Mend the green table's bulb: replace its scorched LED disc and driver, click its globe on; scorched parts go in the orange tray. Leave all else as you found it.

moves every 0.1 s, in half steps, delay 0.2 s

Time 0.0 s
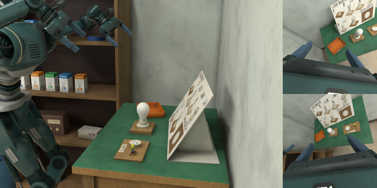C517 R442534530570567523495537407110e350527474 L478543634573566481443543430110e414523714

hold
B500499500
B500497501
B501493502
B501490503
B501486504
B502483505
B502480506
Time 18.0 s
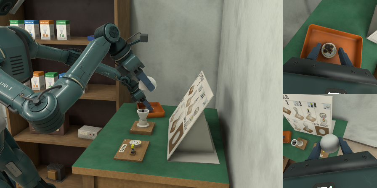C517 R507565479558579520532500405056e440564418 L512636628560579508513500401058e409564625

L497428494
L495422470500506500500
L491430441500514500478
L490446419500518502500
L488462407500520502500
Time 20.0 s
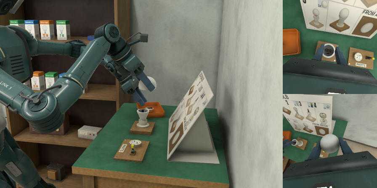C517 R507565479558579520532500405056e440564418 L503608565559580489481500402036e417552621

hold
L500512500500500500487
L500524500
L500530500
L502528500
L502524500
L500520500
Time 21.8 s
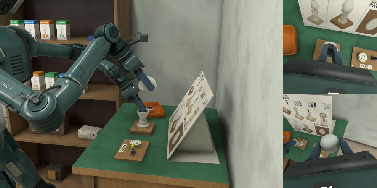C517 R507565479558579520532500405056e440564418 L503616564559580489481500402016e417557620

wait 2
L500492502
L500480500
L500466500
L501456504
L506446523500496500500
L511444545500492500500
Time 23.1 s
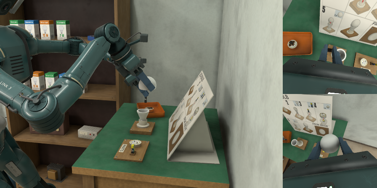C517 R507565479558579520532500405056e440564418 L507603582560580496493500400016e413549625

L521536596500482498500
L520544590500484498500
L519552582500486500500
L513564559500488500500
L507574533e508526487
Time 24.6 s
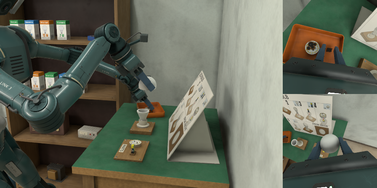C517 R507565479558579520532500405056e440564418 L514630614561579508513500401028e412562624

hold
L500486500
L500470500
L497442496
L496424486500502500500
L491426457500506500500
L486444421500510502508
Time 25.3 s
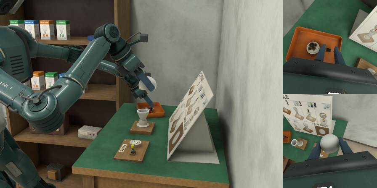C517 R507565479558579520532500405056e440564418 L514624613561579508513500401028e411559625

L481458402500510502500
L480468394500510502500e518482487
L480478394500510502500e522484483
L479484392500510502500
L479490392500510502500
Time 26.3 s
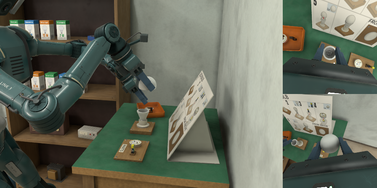C517 R507565479558579519532500405056e440564418 L505607564560580498496501400036e419553618

L479510392500508500500
L478512392500510502500
L478516392500510502500
L480518394500508500500
L479522392500508500500
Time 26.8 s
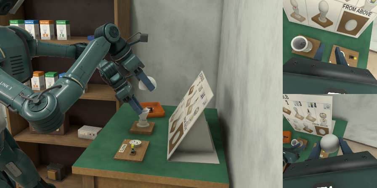C517 R507565479558579519532500405056e440564418 L499609535559581494489500401036e429554602

L480526396500508502500
L482536406500506500500
L484544422500504500500
L488538447
L493524469498502500500
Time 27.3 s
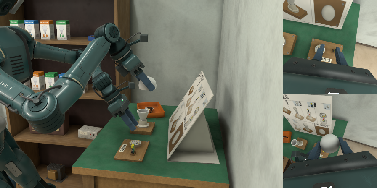C517 R507565479558579519532500405056e440564418 L494615507557581490482501402036e434560581

L498512486
hold
hold
hold
L505510503500500500491
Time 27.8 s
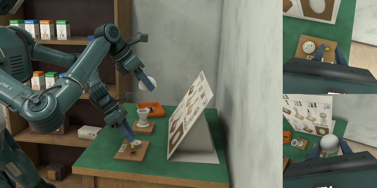C517 R507565479558579520532500405056e440564418 L492621499557581488480500402036e434564574

L509522507
L509528507
L505526503
L502524502
L502522502
L500512500
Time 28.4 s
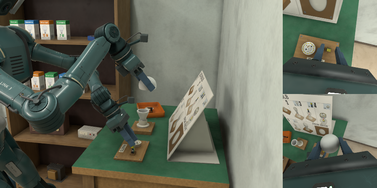C517 R507565479558579519532500405056e440564418 L494627500557581489480500402036e433566574

hold
hold
L500500500500500500473
hold
hold
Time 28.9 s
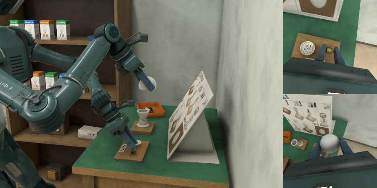C517 R507565479558579520532500405056e440564418 L494629500557581488480500402027e432568573

hold
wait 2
L500490502
L500476502e507480505
L500454500
L501438506
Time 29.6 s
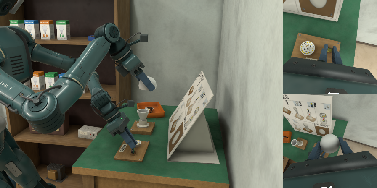C517 R507565479558579520532500405056e440564418 L494629500557581488480500402016e433567573

L505432536
L510436567
L514450591
L516464603
L518472606
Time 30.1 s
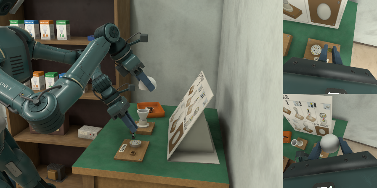C517 R507565479558579520532500405056e440565418 L495614507557581488480500402016e434559582

L518474606
L516476605e469474578
L516478607
L517482609
L516488607
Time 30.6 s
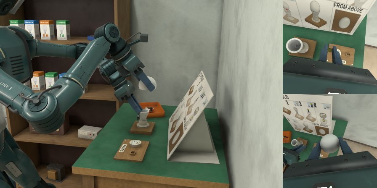C517 R507565479558579520532500405056e440564418 L499605535557581488480500402016e428553605

L514498595
L512512579
L508532549
L506544523
L501544508
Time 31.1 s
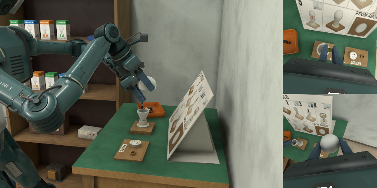C517 R507565479558579520532500405056e440564418 L503604562557581488481500402016e418551620

L500534502
L500518500
hold
L500500498
hold
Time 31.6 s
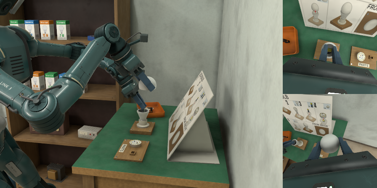C517 R507565479558579519532500405056e440564418 L503613565557581489481500402016e417556620

hold
L500504500
L500506500
L500508500
L500510500e500498500
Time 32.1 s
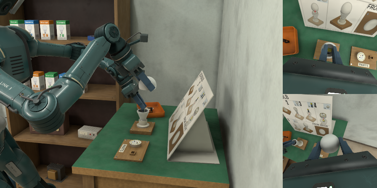C517 R507565479558579520532500405056e440564418 L503613565557581489481500402016e417556620

L500510500
L500508500
L500510500
L500508500
L500504500
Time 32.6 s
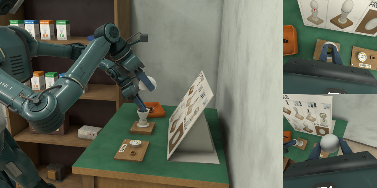C517 R507565479558579520532500405056e440564418 L503616565557581489481500402016e417556620

hold
hold
L500504500500500500510
L500504500500500500505
hold
hold
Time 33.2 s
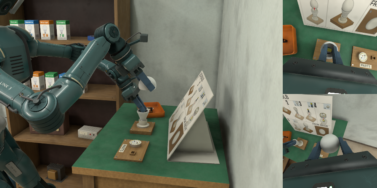C517 R507565479558579520532500405056e440564418 L503617564557581489481500402022e417557620

hold
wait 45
L500494500
L500484500
L500470500
L498456498
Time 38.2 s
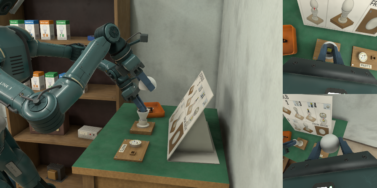C517 R507565479558579520532500405056e440564418 L504616564557581489481500402021e417556620

L494456477
L491468443
L487488413500500500540
L485504403500500500540e539500448
L485520403500500500540
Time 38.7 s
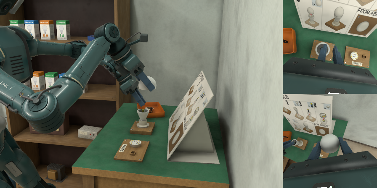C517 R507565479558579519532500405056e440564418 L502607556558581488481500402021e419553618

L486532407500500500532
L484546411
L487554417
L489558425
L490560437
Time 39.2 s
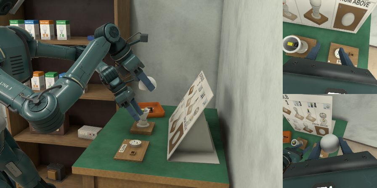C517 R507565479558579519532500405056e440564418 L498615532557581489481500402065e428557603

L491550455
L494536473
L498520486
L499508494
hold
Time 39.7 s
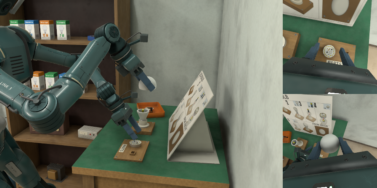C517 R507565479558579520532500405056e440564418 L496627519557581488480500402066e430566590

hold
hold
L498510500500500500491
L498520500
L498524500
L498524500
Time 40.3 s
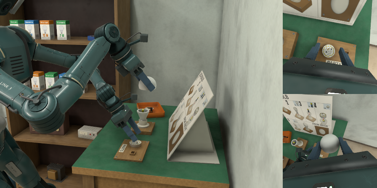C517 R507565479558579520532500405056e440564418 L496629518557581488480500402058e430567589

L500522500
L500518500
L500510500
hold
hold
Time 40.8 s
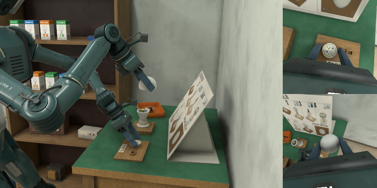C517 R507565479558579520532500405056e440564418 L496635518557581488480500402057e429570588

L500500500500500500460
L500500500500500500460
L500500500500500500460
L500500500500500500460
L500500500500500500490
L500500500500500500490
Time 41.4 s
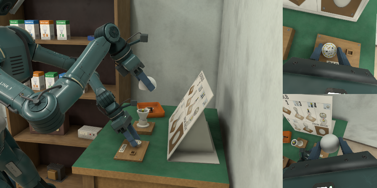C517 R507565479558579520532500405056e440564418 L496635518557581488480500402047e429570588

L500500500500500500490
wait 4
L500488500
L500474500
L500450502e509468509
L501432508
L505426534
L509432561
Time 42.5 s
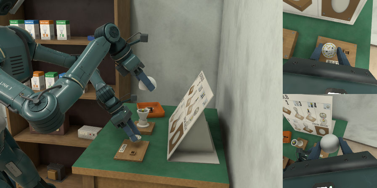C517 R507565479558579520532500405056e440564418 L496627519558581488480500402047e430567590

L514444581
L516456589
L516466595
L517470597e471474561
L519480596e468474557
